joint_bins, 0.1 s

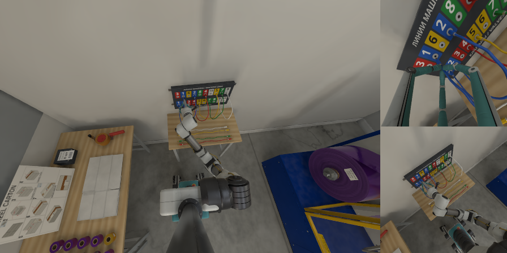R joints 24 -1 -36 115 -17 -81 -151, 676 -15 284, 87 9 -49, -48 -5 -87, 5, tips 0 -13 200, 7 -1 196, -7 0 196. Torso joints 432. Base. Camera 45 -10 1137, 44 -4 -90, -9 -100 0

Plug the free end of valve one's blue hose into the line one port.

128 128 128 128 128 128 128 16 128 128 128 128 128 128 128 128 128 128 128 128 128
